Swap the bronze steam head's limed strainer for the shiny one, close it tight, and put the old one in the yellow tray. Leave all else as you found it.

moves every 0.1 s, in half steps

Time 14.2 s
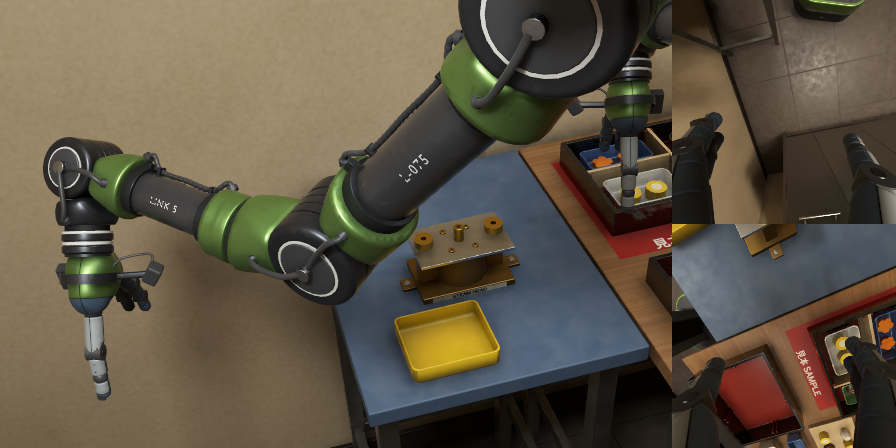C539 R584698508500600500510500600126t500425646i512574647m488574647e616618448 L410698441500600500490500400126t500575645i512426647m488426647e486640415

R503498495 L502498497
R503492495e498488503 L502492497
R503482495e498476503 L502482497e496480502
R503470495e498466503 L501470498e498470503
R503468495e497462505 L503468499e498466503
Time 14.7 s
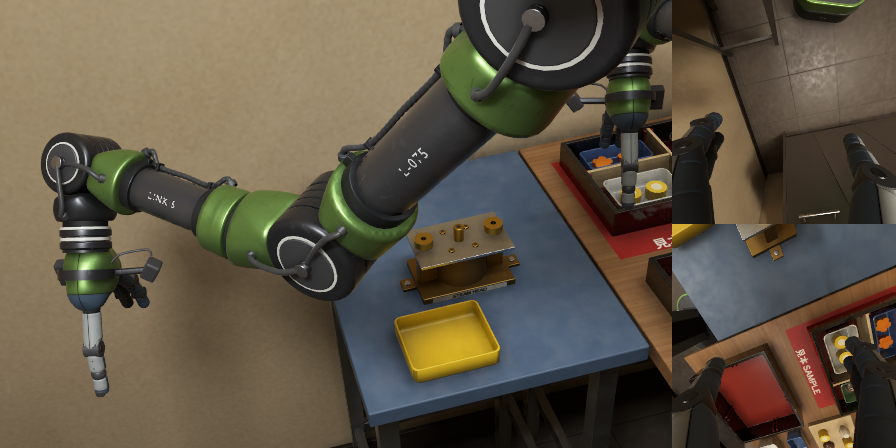C539 R584696508500600500510500600126t500425646i512574647m488574647e616616448 L409696441500600500490500400126t500575645i512426647m488426647e486638415

Re497472505
L504490498
hold
hold
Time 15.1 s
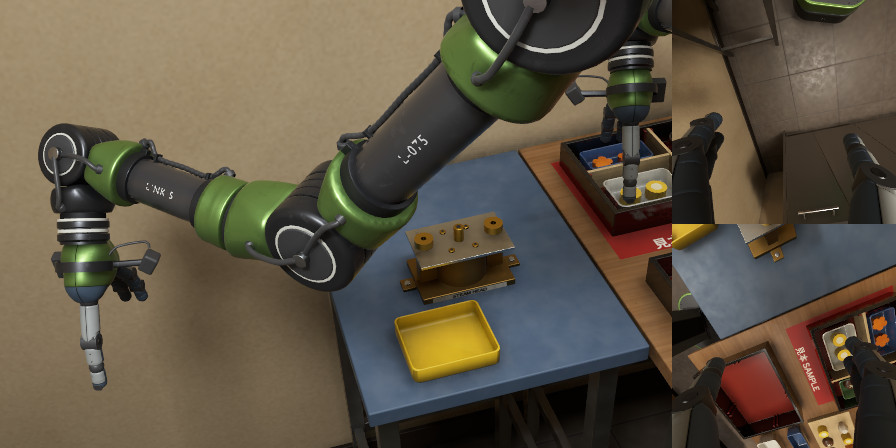C539 R584693508500600500510500600126t500425646i512574647m488574647e616613448 L410693441500600500490500400126t500575645i512426647m488426647e486636415

R502496497 L518500508500508500500t500496500i500504500m500504500
L539502521500516500500t500488500i500512500m500512500
L570508539500532500500t500488500i500512500m500512500
L591510551502544501500t500489500i500511500m500511500
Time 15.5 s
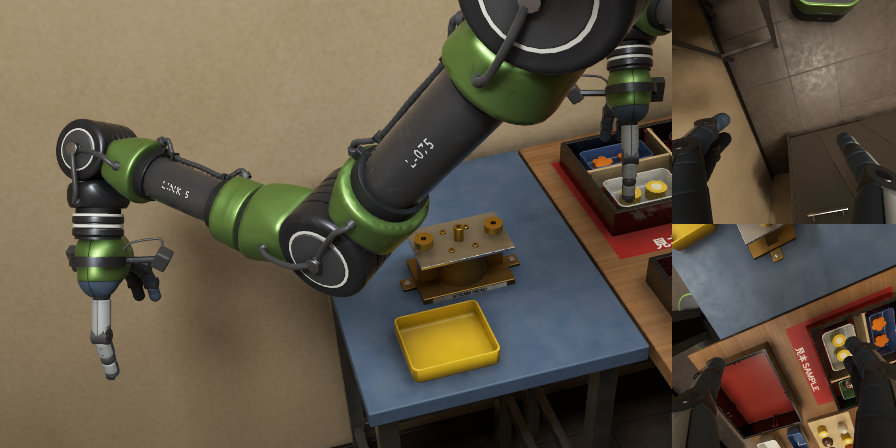C539 R584693508500600500510500600126t500425646i512574647m488574647e616613448 L415694445500600500482500402112t500565646i512436647m488436647e491639415

L606512560502556501500t500489500i500511500m500511500
L610512565500564500500t500489500i500511500m500511500
L610514565500570500500t500489500i500511500m500511500
L610514565501574498500t500489500i500511500m500511500
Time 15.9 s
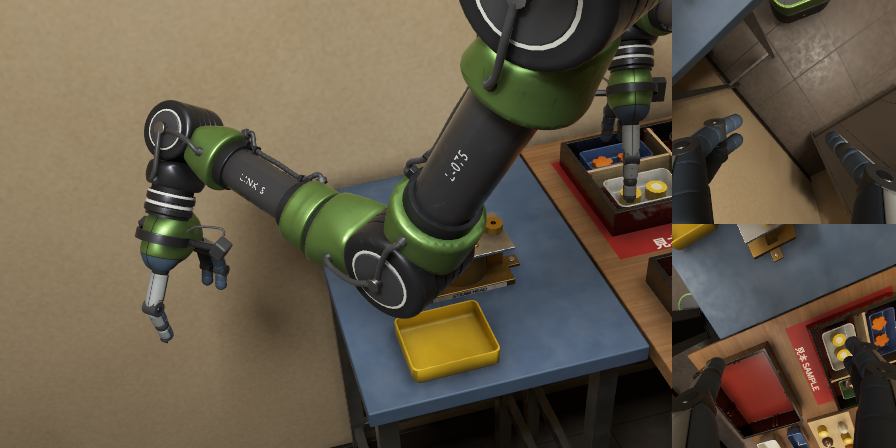C539 R584693508500600500510500600126t500425646i512574647m488574647e616613448 L434697457500600500447500415087t500553646i512449647m488449647e506646412

L610514565501578498500t500489500i500511500m500511500
L610512565501580498500t500489500i500511500m500511500
L610514565501582498500t500489500i500512500m500512500
L610514565503584499500t500489500i500512500m500512500
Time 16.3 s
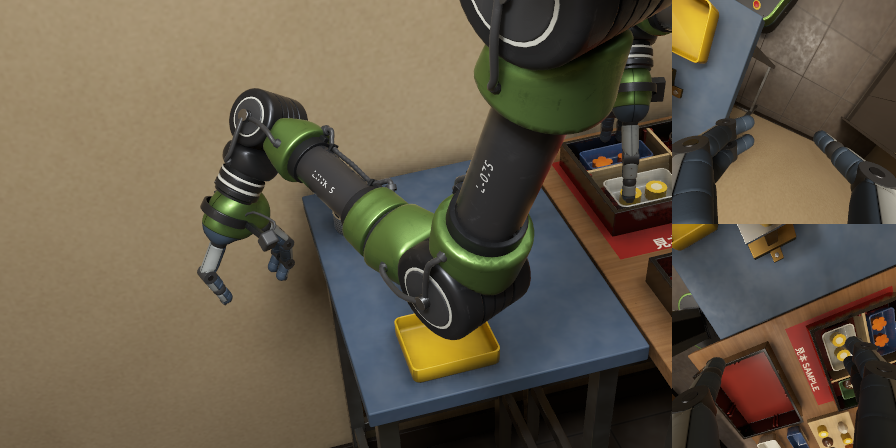C539 R584693508500600500510500600126t500425646i512574647m488574647e616613448 L453700469501600499414500450061t500540646i512461647m488461647e519651408

L610514565503586499500t500488500i500512500m500512500
L610514565503584499500t500495499i500504499m500504499
L610514565501582498500t500483495i500513497m500513497
L610514565501582498500t500495499i500504499m500504499
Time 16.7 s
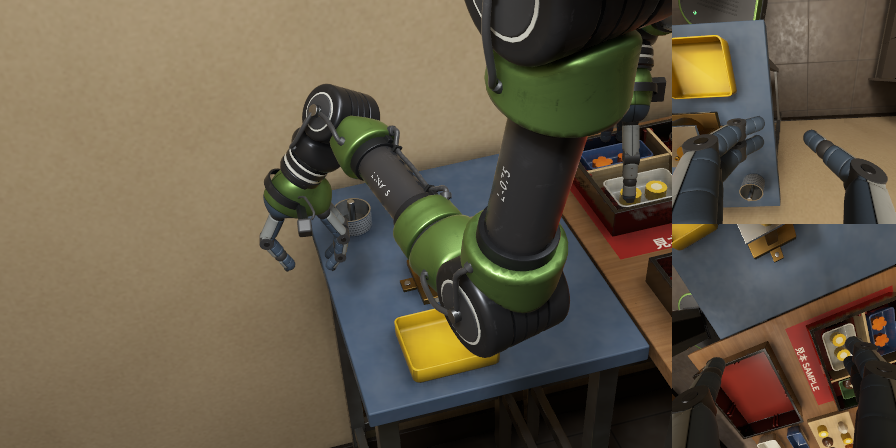C539 R584693508500600500510500600126t500425646i512574647m488574647e616613448 L472702481501600499400501499039t500528645i512472646m488472646e527653403

L610512565501580498500t500485495i500512497m500512497
L609512567501576498500t500505502i500498501m500498501
L609512567501570498500
L609514567501566498500t500508503
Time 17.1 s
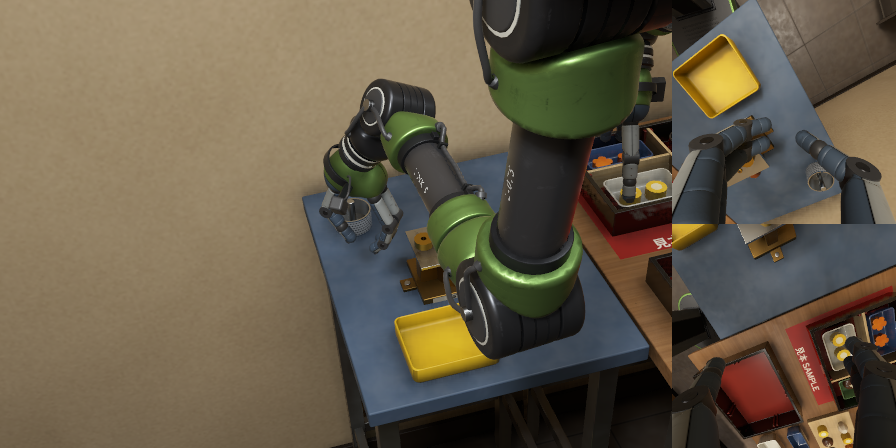C539 R584693508500600500510500600126t500425646i512574647m488574647e616613448 L491705493501600498411501545030t500524644i512477646m488477646e530653402

L603514561501558498500
L593510555501548498500
L573508541501534498500
L551504528501522498500
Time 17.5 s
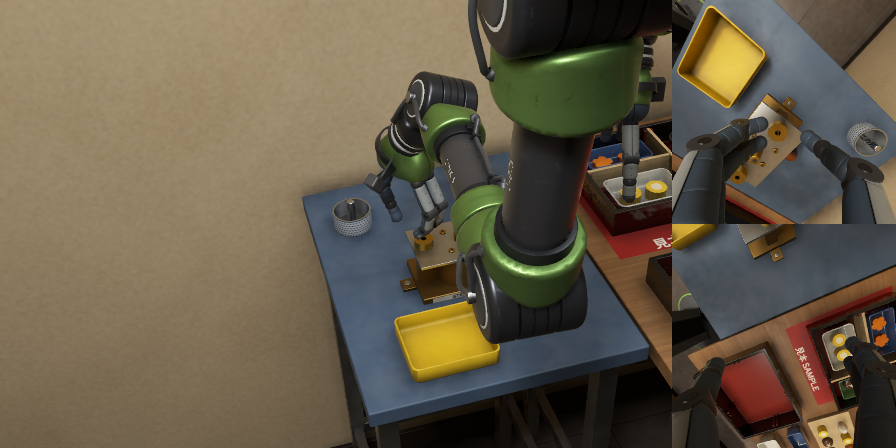C539 R584693508500600500510500600126t500425646i512574647m488574647e616613448 L508707503500600498429502571035t500527645i512475646m488475646e532653405

L527502513
L511498504501504498500
L503498499
hold
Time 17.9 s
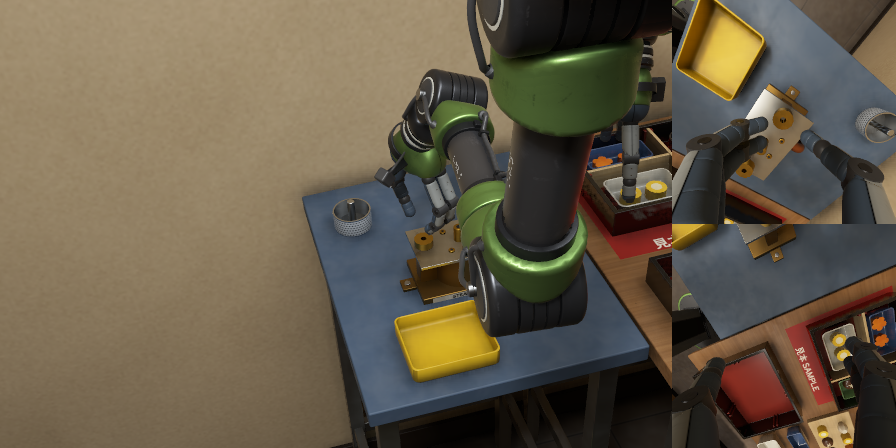C539 R584693508500600500510500600126t500425646i512574647m488574647e616613448 L511708505501600498433502574035t500527645i512475646m488475646e532652407

hold
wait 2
L503496495
hold
hold
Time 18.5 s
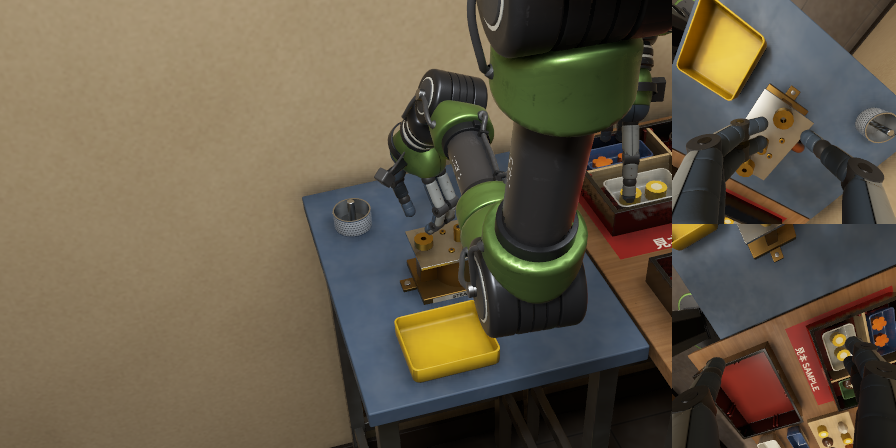C539 R584693508500600500510500600126t500425646i512574647m488574647e616613448 L511708505501600498433502574035t500527645i512475646m488475646e532652406

hold
hold
L501498498
L497498501 B499498500
L492498502 B499495500
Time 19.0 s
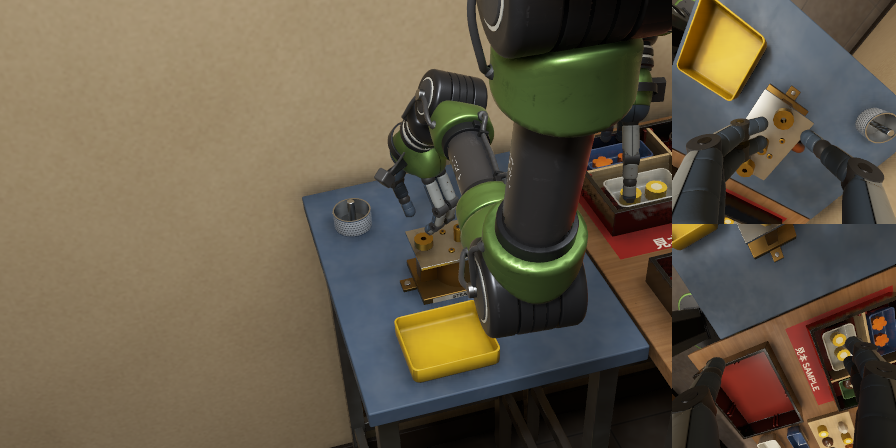C539 R584693508500600500510500600126t500425646i512574647m488574647e616613448 L511708505502600498433502574035t500527645i512475646m488475646e533652406

L486496504 B498492500
L484496504 B498490500
L478496506 B497488500
L473498507 B497487500
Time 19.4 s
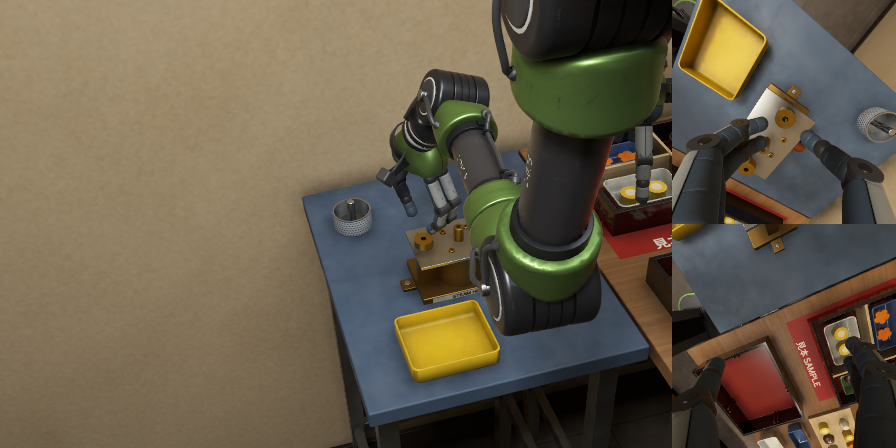C539 R589693507500600500510500600126t500425646i512574647m488574647e620613447 L512708505502600498433502574035t500527645i512475646m488475646e536652407

L469498510 B496486500
L466498510 B496485500
L466498510 B496485500
L467498509 B496485500
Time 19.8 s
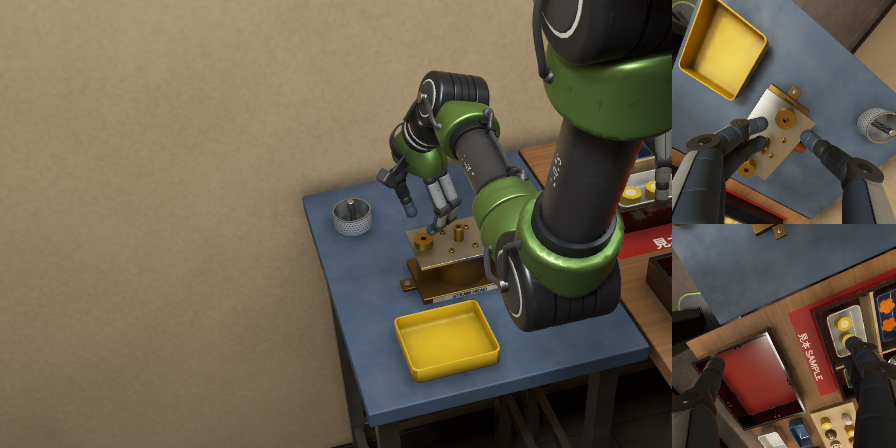C539 R595693504500600500510500600126t500425646i512574647m488574647e626613444 L512708504502600498433503574035t500527645i512475646m488475646e540651407

L469496510 B496486500
L472498509 B497487500
L474498508 B498489500
L477498507 B498491500
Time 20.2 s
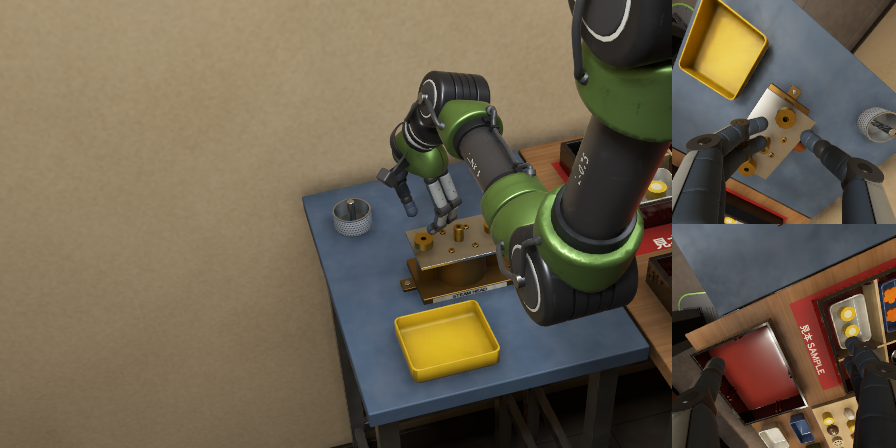C539 R600693502500600500510500600126t500425646i512574647m488574647e632613443 L512708505501600498433502574035t500527645i512475646m488475646e543650408

L483498506 B498493500
L489498503 B499495500
L494498499
hold
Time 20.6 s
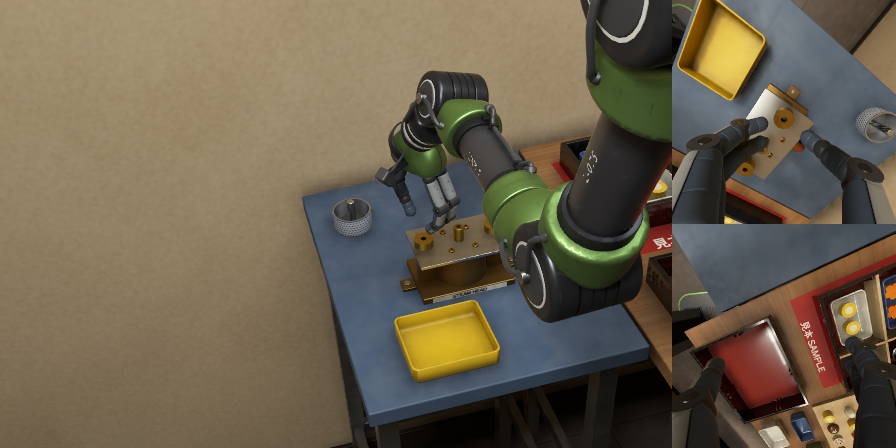C539 R602693502500600500510500600126t500425646i512574647m488574647e634613442 L511708505501600498433502574035t500527645i512475646m488475646e545650409

hold
hold
hold
hold
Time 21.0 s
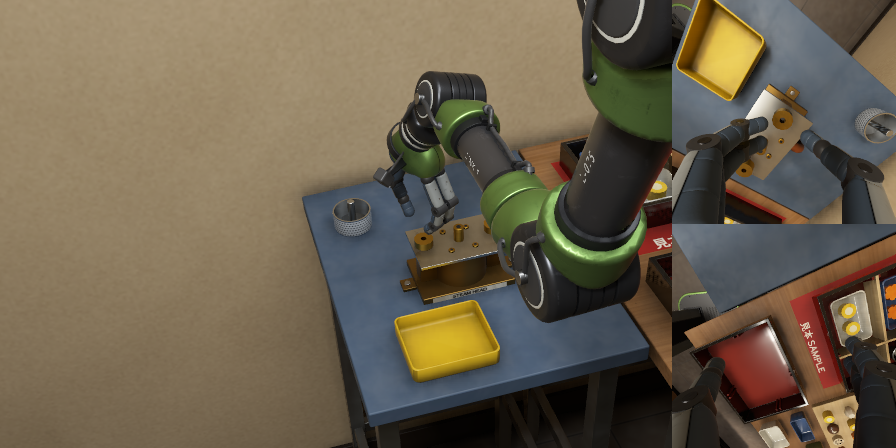C539 R602693502500600500510500600126t500425646i512574647m488574647e634613442 L511708505502600498433502574035t500527645i512475646m488475646e545650409

hold
L502506497500508500500
L502516497500516500500
L500522496500528500500
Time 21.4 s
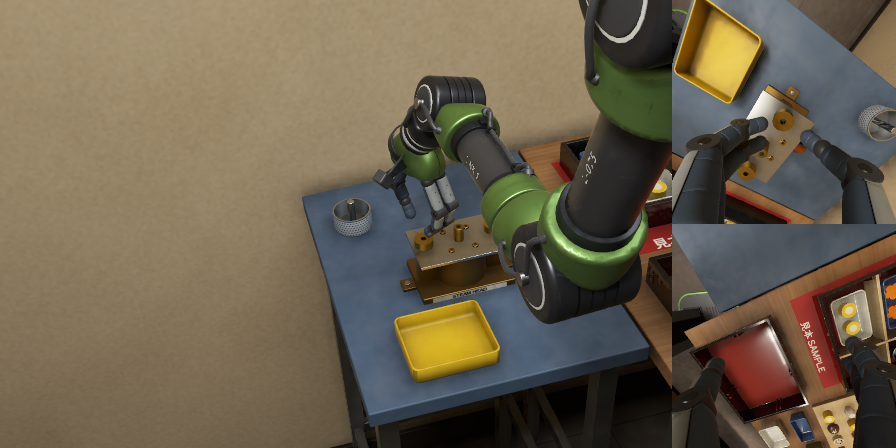C539 R602693502500600500510500600126t500425646i512574647m488574647e634613442 L511709505501600498437503578035t500527645i512475646m488475646e544650409

L500524496500536500500
L500528496502534501500
L503532495502526501500
L503532495500516500500
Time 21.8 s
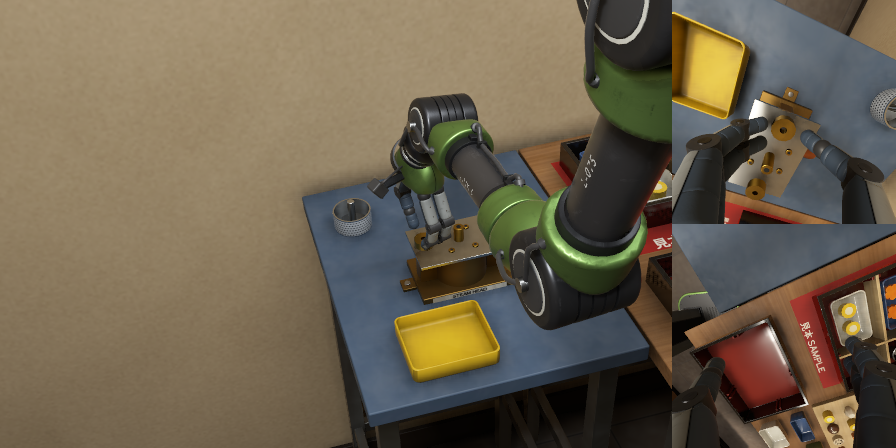C539 R602693502500600500510500600126t500425646i512574647m488574647e634613442 L511715504501600498453502588035t500527645i512475646m488475646e544650407

L502526497
L501516498
hold
hold
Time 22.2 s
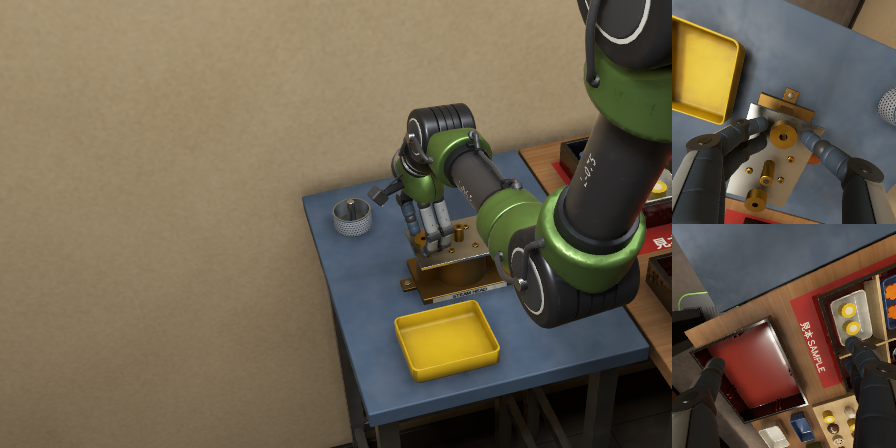C539 R602693502500600500510500600126t500425646i512574647m488574647e634613442 L511718504501600497455503589035t500527645i512475646m488475646e544650408

Lt500496500i500503500m500503500
Lt500495500i500504500m500504500
hold
Lt500495500i500504500m500504500
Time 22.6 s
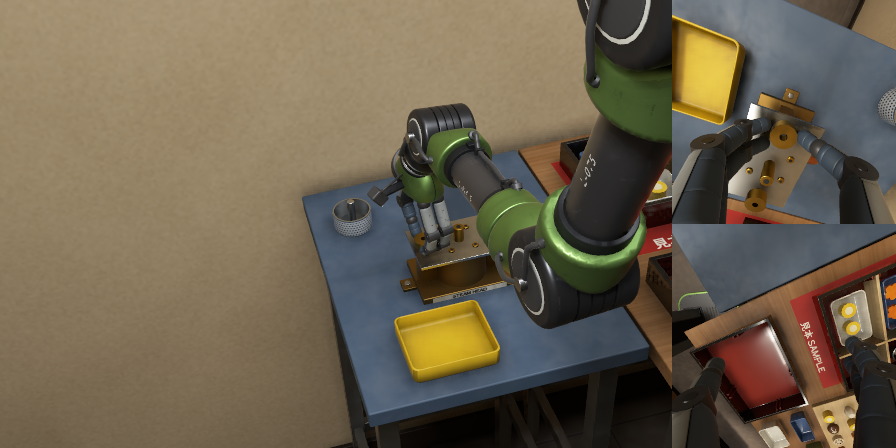C539 R602693502500600500510500600126t500425646i512574647m488574647e634613442 L511718504501600498455503589027t500522645i512478646m488478646e544650407

Lt500495500i500504500m500504500
Lt500501500
Lt500501500i500504501m500504501
Li500504501m500499501
Li500505500m500499500
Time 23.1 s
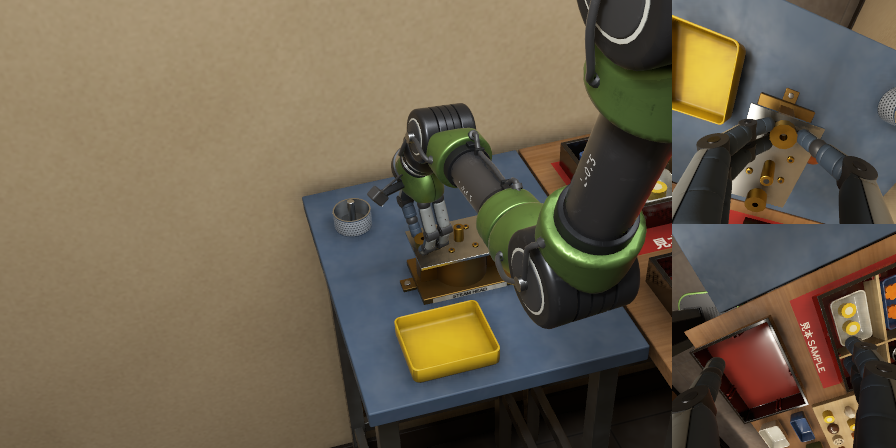C539 R602693502500600500510500600126t500425646i512574647m488574647e634613442 L511718504501600498455503589024t500522646i512482647m488481647e544650407

Lt500496499i500503499m500504499
Lt500488496i500508497m500510497
L503498499t500487495i500508496m500511496
Lt500489496m500508497
Lt500488496i500509497m500509497
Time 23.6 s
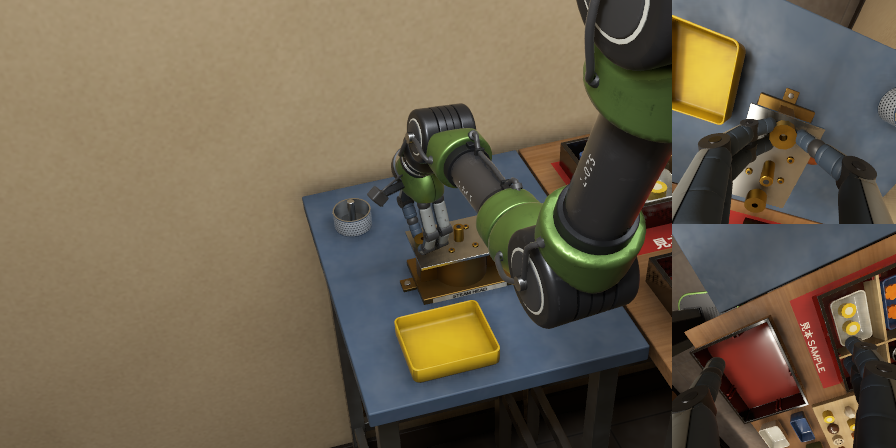C539 R602693502500600500510500600126t500425646i512574647m488574647e634613442 L511718504501600497454503589020t500520645i512483646m488482646e544650408

Lt500486495i500511496m500511496
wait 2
L502496497500458500500
L502496497500418500500
L502496497500384500500
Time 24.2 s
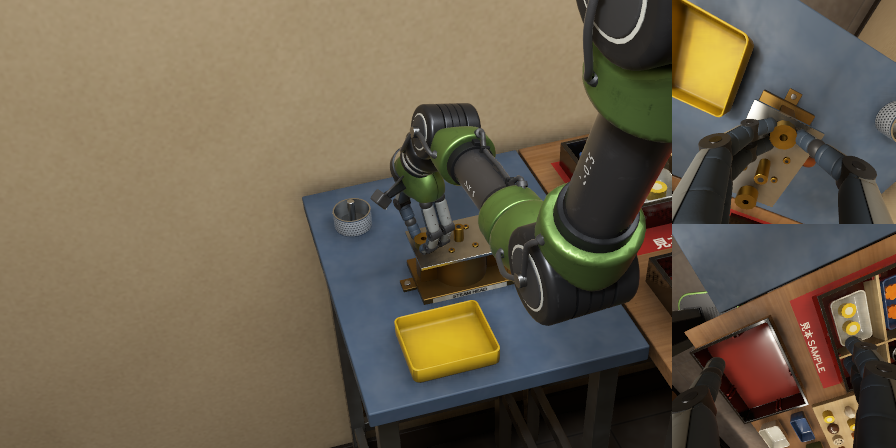C539 R602693502500600500510500600126t500425646i512574647m488574647e634613442 L511718504502600497438503578019t500520645i512484646m488483646e544650409

L502496497502370501500t500484494i500512496m500512496
L502496497501362503500t500482492i500514494m500514495
L502496497501360503500t500480492i500515494m500515495
L502496497499360502500
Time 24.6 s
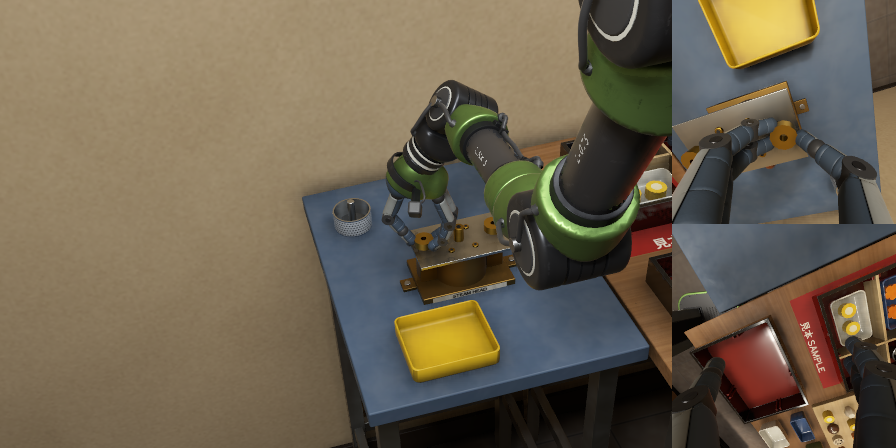C539 R602693502500600500510500600126t500425646i512574647m488574647e634613442 L511718504503600500400503509019t500520645i512484646m488483646e544646419

L502496497499360502500
L502496497497360501500
L502496497497360501500
L502496497498360499500
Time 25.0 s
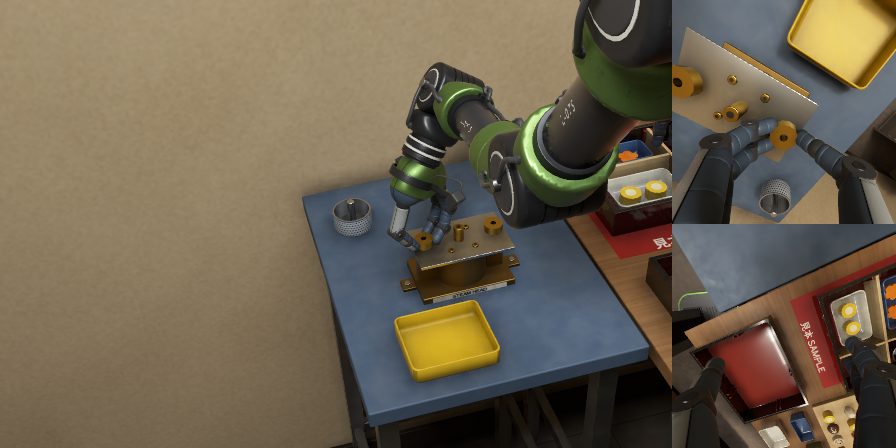C539 R602693502500600500510500600126t500425646i512574647m488574647e634613442 L511718504502600502427503432018t500520645i512484646m488484646e541637433

L504496498498360499500
L504496498498360499500
L504496498498360499500
L504496498500360500500
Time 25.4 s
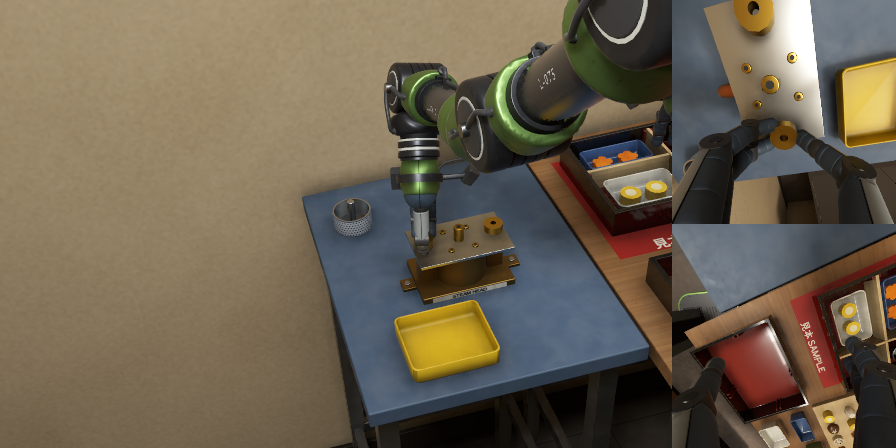C539 R602693502500600500510500600126t500425646i512574647m488574647e634613442 L511718504499600503502503400018t500520645i512485646m488484646e533627444

L504496498500358500500
L504496498501358498500
L504496498501360498500
L504496498502360497500
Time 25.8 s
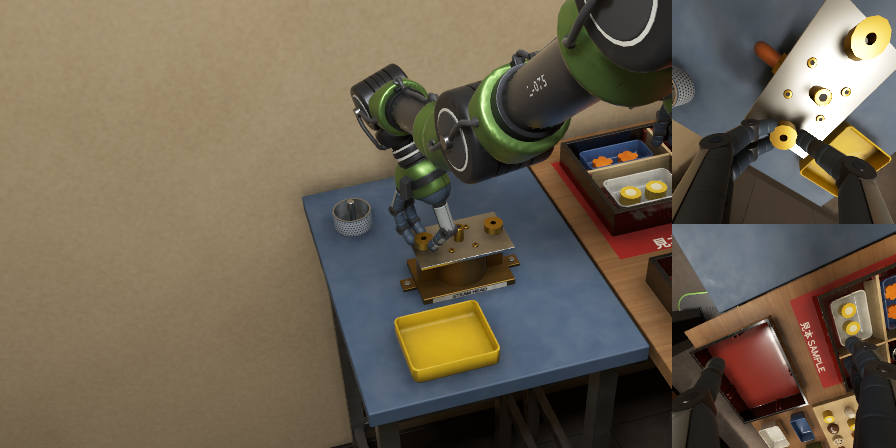C539 R602693502500600500510500600126t500425646i512574647m488574647e634613442 L511718504497600501576503436018t500520645i512485646m488484646e529630439

L504496498502360497500
L503496499502360497500
L503496499501360498500t500483493i500512495m500513495
L503496499503362499500t500487495i500510496m500510496
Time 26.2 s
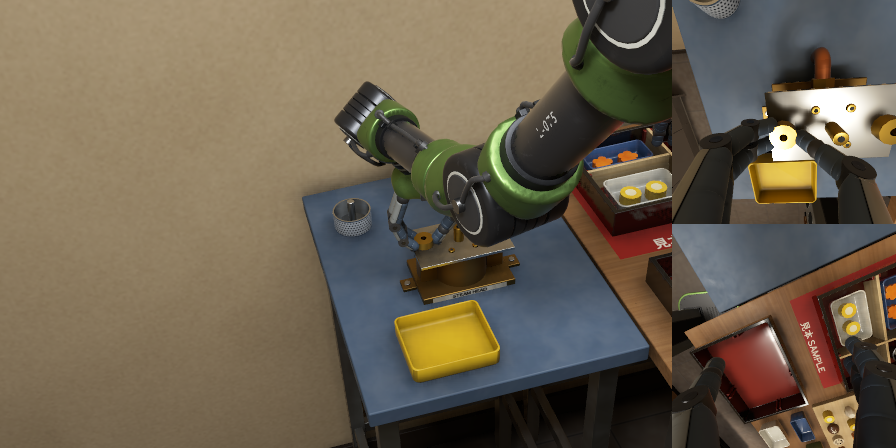C539 R602693502500600500510500600126t500425646i512574647m488574647e634613442 L511718504497600499599503515018t500519645i512484646m488483646e531640426

L503496499503362499500
L503496499503362499500
L501496498500362500500
L501496498502366501500m500511496
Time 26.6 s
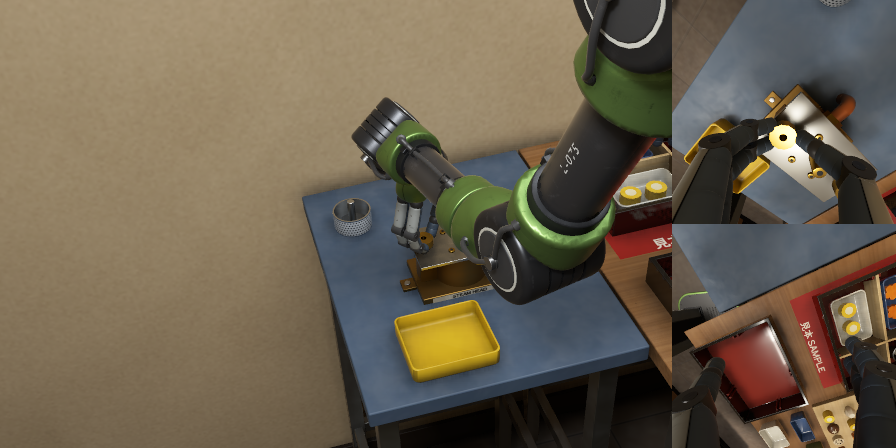C539 R602693502500600500510500600126t500425646i512574647m488574647e634613442 L511718504499600497554503584019t500520645i512484646m488483646e537647413

L501496498502372501500t500484494i500512495m500513495
L503496499503392502500t500491497i500507498m500507498
L503496499504428500500t500499500i500501500m500501500
L503496499503462499500t500502500i500499500m500499500
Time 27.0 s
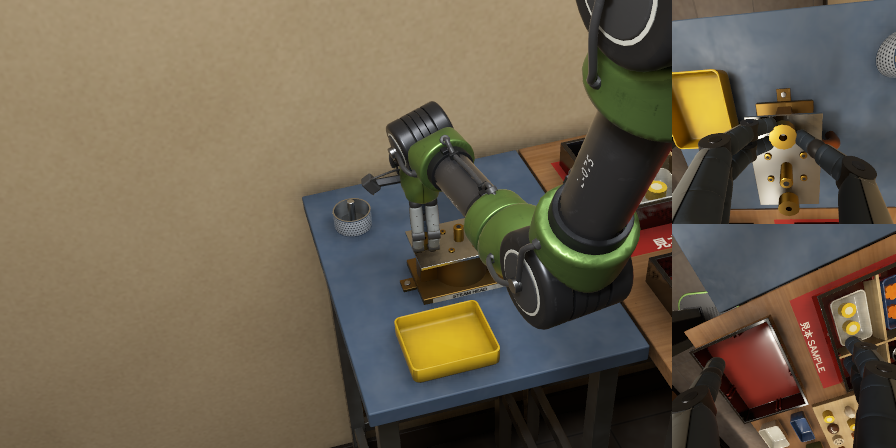C539 R602693502500600500510500600126t500425646i512574647m488574647e634613442 L511718504500600497491503600020t500520645i512483646m488482646e542650407

Lt500503500i500498500m500498500
L503498499500494500500t500504500i500497500m500497500
Lt500505500i500493500m500494500
L502498497t500503501i500493500m500494500
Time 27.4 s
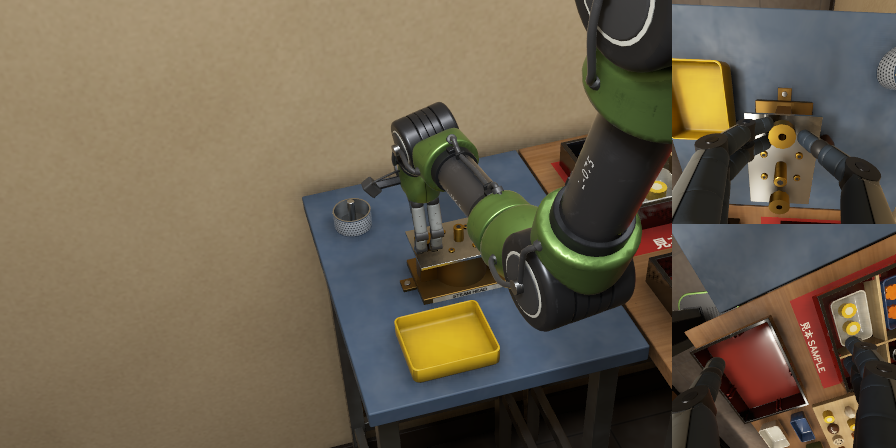C539 R602693502500600500510500600126t500425646i512574647m488574647e634613442 L511718505501600498484502599028t500524645i512479647m488479647e543650407

Li500493500
L503498495499520502500t500501500i500497500m500498500
L503498495499558502500
L503496495497596501500t500501500i500501500
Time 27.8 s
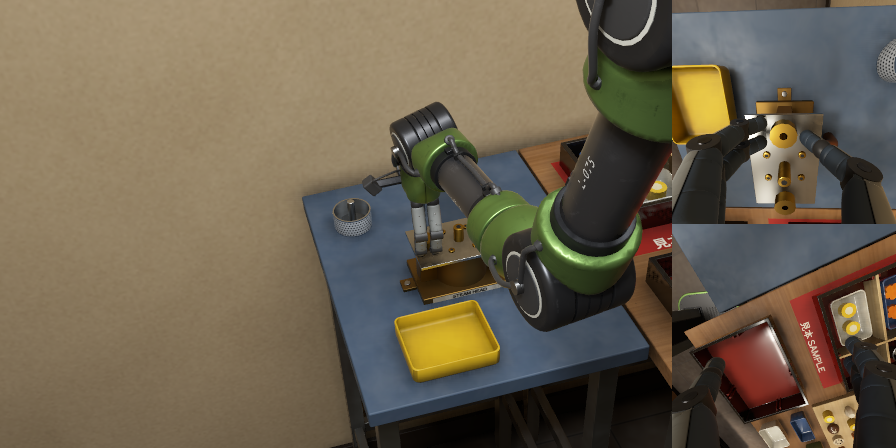C539 R602693502500600500510500600126t500425646i512574647m488574647e634613442 L511718504500600497496503600035t500526645i512474647m488474647e542650407

L502494497498622499500
L503492499501634498500
L502494501501638498500
L502494501501640498500
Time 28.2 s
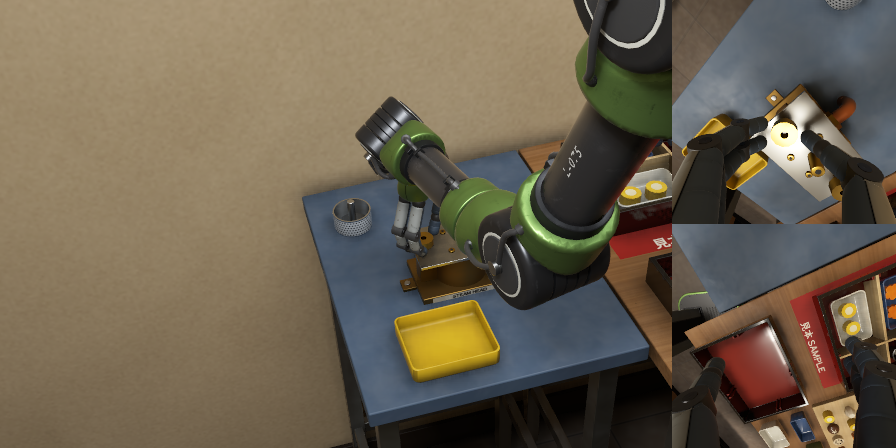C539 R602693502500600500510500600126t500425646i512574647m488574647e634613442 L511717504498600497567504575035t500527646i512474647m488474647e537647414

L503494499501640498500
L504494498501640498500
L502496497498640499500
L502498497498640499500
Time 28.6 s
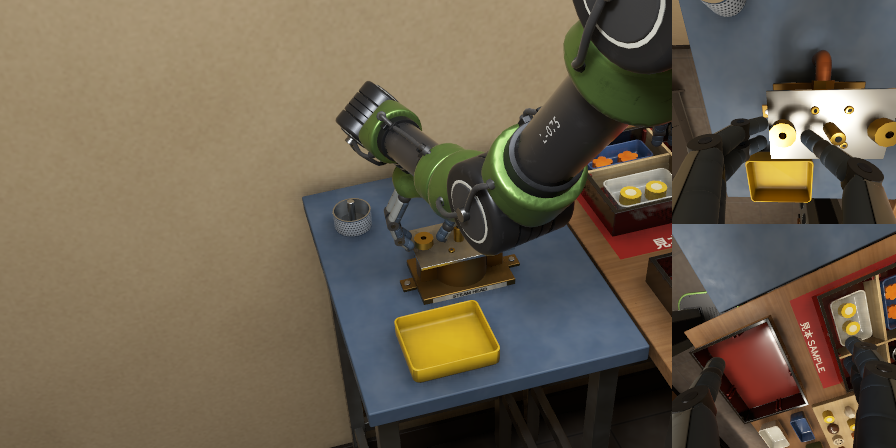C539 R602693502500600500510500600126t500425646i512574647m488574647e634613442 L511717504497600500600503499035t500527646i512474647m488474647e531639427

L502500497498640499500
L503500495498640499500
L503500495498640499500
L503498495498640499500
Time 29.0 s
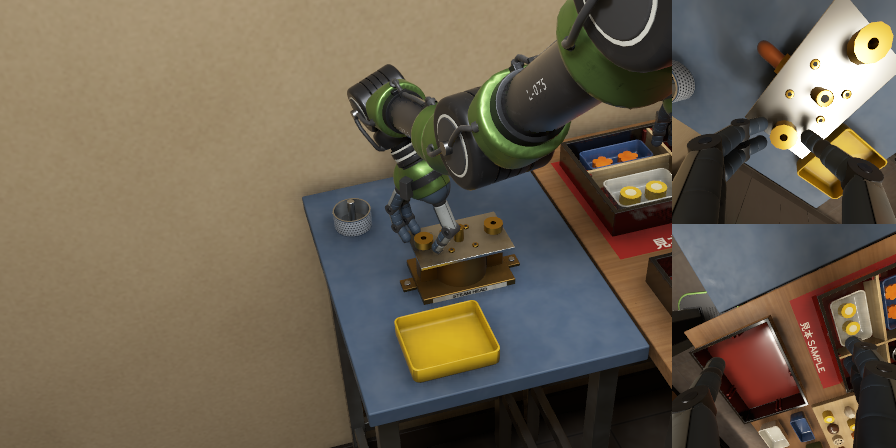C539 R602693502500600500510500600126t500425646i512574647m488574647e634613442 L511718504498600502565503424035t500527646i512474647m488474647e529628441

L502496497498640499500
L503494495499640502500
L503494495499640502500
L503492495499640502500
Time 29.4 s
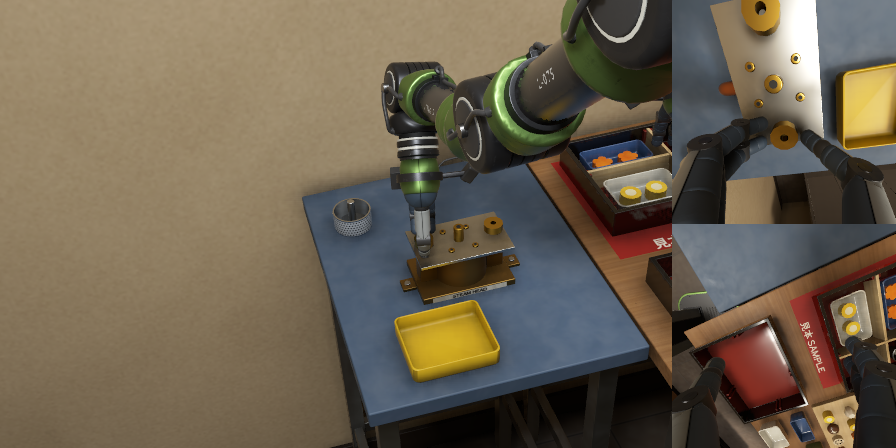C539 R602693502500600500510500600126t500425646i512574647m488574647e634613442 L511718504500600503485503401035t500527646i512474647m488474647e535629442

L502492497499640502500
L502494497499640502500
L500496496499640502500
L500496496499640502500
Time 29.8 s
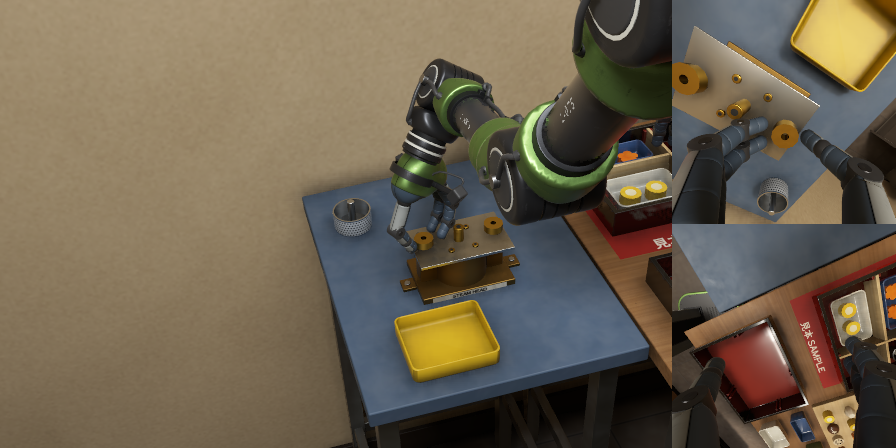C539 R602693502500600500510500600126t500425646i512574647m488574647e634613442 L511717504502600501416503446035t500527646i512474647m488474647e542639430

L500496496500640500500
L502498497500640500500t500495500i500505500m500505500
L502498497502638501500
L502500497502638501500t500495500i500505500m500505500
